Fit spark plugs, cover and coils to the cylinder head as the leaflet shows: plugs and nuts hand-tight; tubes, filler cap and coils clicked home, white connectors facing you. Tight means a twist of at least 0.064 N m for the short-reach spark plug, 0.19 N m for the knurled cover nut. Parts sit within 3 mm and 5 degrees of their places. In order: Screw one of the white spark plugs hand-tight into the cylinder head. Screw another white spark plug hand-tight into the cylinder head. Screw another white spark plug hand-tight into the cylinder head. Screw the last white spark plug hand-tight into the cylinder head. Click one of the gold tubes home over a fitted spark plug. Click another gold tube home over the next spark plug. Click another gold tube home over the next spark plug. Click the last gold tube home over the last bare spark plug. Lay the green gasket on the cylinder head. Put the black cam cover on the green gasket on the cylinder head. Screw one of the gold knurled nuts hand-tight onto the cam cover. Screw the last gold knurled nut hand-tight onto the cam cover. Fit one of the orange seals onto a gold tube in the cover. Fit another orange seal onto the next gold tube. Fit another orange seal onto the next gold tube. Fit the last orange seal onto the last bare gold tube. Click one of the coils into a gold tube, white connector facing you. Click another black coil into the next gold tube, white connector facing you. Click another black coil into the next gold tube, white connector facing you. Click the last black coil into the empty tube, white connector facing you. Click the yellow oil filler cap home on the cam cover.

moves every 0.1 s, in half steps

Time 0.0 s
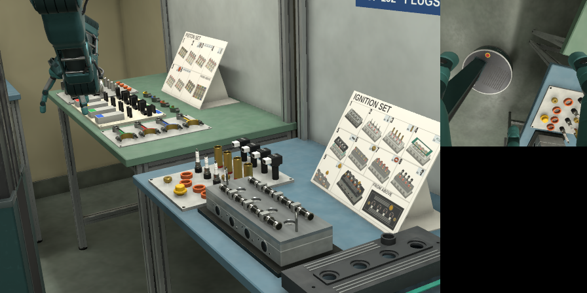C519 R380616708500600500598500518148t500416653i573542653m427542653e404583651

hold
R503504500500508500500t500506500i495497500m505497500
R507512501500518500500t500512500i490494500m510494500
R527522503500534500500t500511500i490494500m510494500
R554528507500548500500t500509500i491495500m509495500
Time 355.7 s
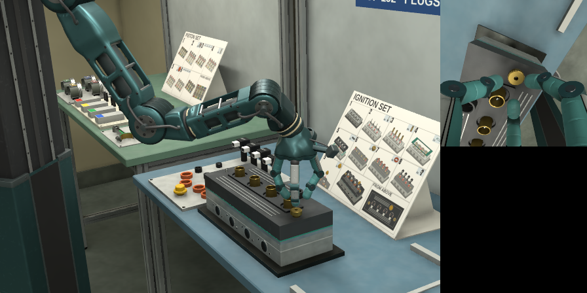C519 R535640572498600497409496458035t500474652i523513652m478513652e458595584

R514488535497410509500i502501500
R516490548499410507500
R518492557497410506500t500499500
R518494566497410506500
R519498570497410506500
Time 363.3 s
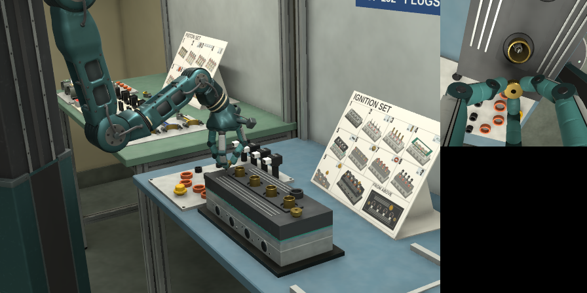C519 R496645644500600500406500466019t500482652i515509652m484509652e427606603

R500522500
R500512500500504500500
R501506499500516500500
R501504499500558500500
R501504499500598500500
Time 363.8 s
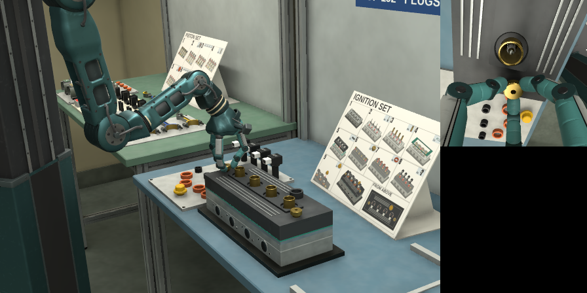C519 R495647644499600500400499492019t500482651i515509652m484509652e427606604

R503504500500620500500
R503504500499626499500
R503502500497628500500
R503502500497618500500
R503502500497576500500
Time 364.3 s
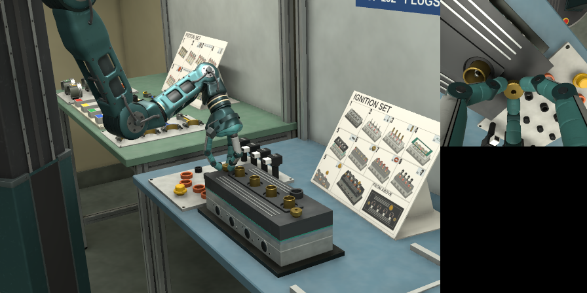C519 R496647644500600500443500582019t500482651i516509652m485509652e437603615

R503502500499532499500
hold
hold
R501500499
hold
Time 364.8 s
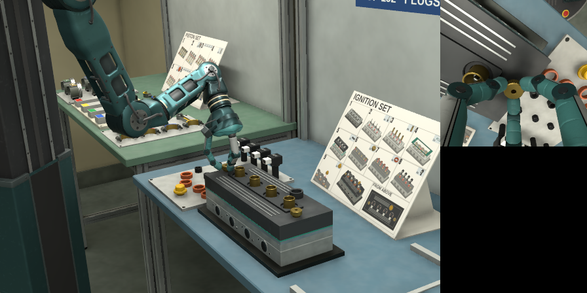C519 R496647644501600500448500586019t500482651i515509652m485509652e438602616

hold
hold
R501502499500496500500t500512495i483491491m517490490
R503504500501484501500t500505498i493496497m507496497
R503506500501444501500t500499500i501500500m500500501
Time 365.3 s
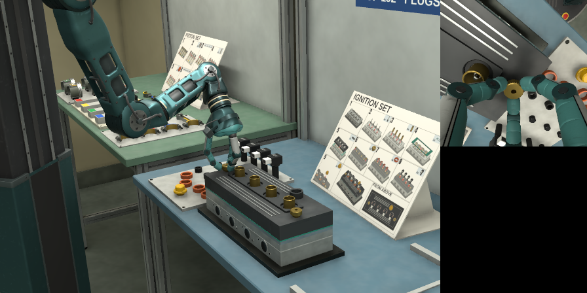C519 R496647645500600500441500581021t500481652i516509652m484509652e438602616

R501506499500402500500m499501500
R501504499500378500500t500498500i501500500m498501500
R501502499500374500500i501500499
R501500499501374499500
R500498500503384497500t500501501i498499500
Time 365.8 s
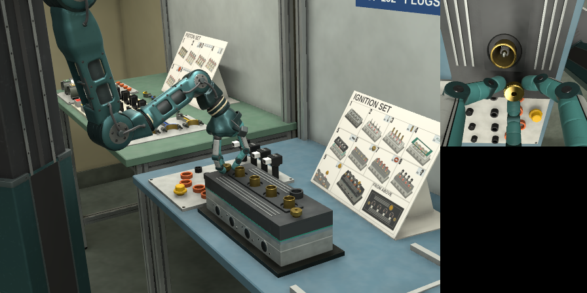C519 R496648644499600499401499488026t500479652i518511652m482511653e428606605

R501498499503428497500t500501500i498499500m503498499
R501498499503486497500t500505498i493496497m509495496
R500500500500550500500t500509496i488493494m514492493
R500500500500598500500t500507497i490494495m512493494
R501500501500622500500t500507497m512493494
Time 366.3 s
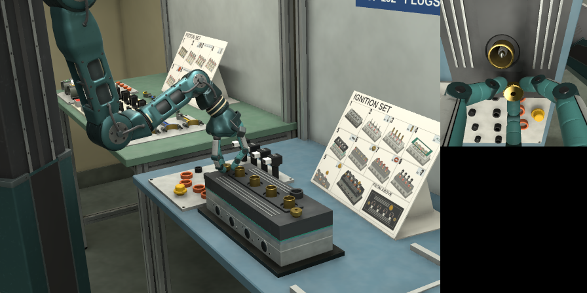C519 R496648644499600500401499513021t500482651i515509651m483510652e428606605

R501498501499626499500t500508496i489494494m514492493
R501498501499626499500t500509495i488493493m515491492
R501498501500616500500t500507497i490494495m512493494
R503498500500570500500t500502499i496498498m504498498
R503498500499512501500t500499500i501500500m499500500
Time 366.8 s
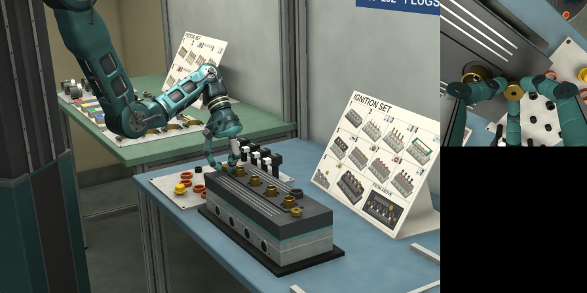C519 R496648644500600500446500584022t500482651i516510651m483510652e437602615

R503498500499448501500t500498500i501500500m498501500
R501500501499402501500
R499500499500380500500
R499500499501376501500
R500500497503376500500
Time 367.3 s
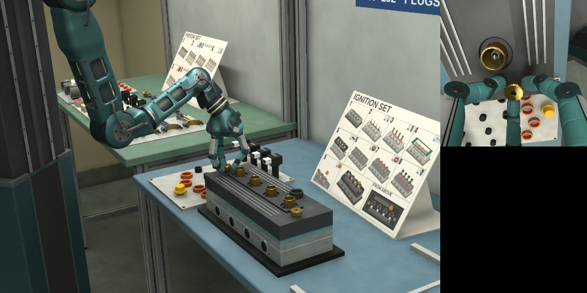C519 R496648644499600499400499509025t500480651i518510652m481511652e430605607

R501500499501384499500t500500502i499499501
R501500501503430497500t500502501i498499501m499500500
R501500501501486499500t500498500i501500500m501500500
R497500500501552501500t500503498i495497497m507496497
R497500500501598501500t500508496i489493493m513492494
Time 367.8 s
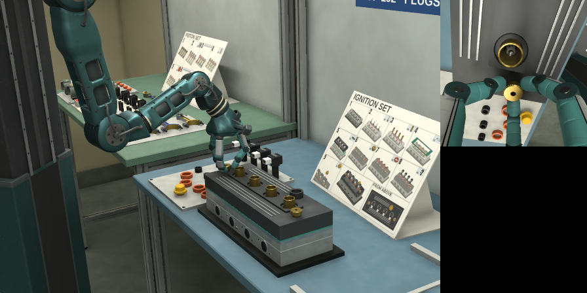C519 R495648644499600500400499492022t500480651i516509651m482510652e427606604

R501500501500620500500t500511495i485491492m516491492
R503500503499624499500i487493493
R503498503499626499500
R503498500500618500500t500507497i490494495m510494495
R503498500500572500500t500502499i497498499m503498499
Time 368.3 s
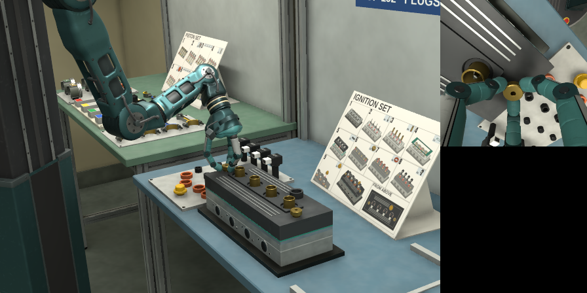C519 R495648644500600501444500583020t500481651i515509651m484509651e436603614

R503498500499514501500t500499500i501500500m499500500
R503498500499448501500
R503500500500400503500
R499502499500380500500
R499500499501376499500
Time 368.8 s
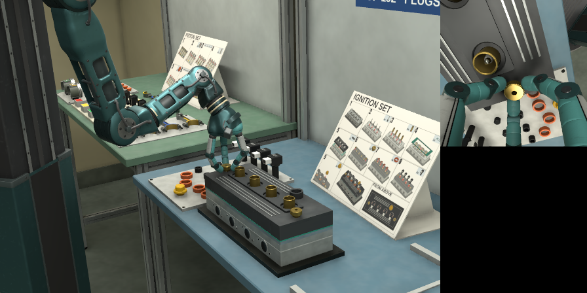C519 R496648644499600500405500531024t500480651i518510651m482510652e432605610

R500500497501376499500
R501500499501384499500t500499501i499500500
R501500501501430499500t500504499i494496497m507496497
R501500501501488499500t500509496i488493494m514492493
R499500499501550501500t500510495i486492492m516491492
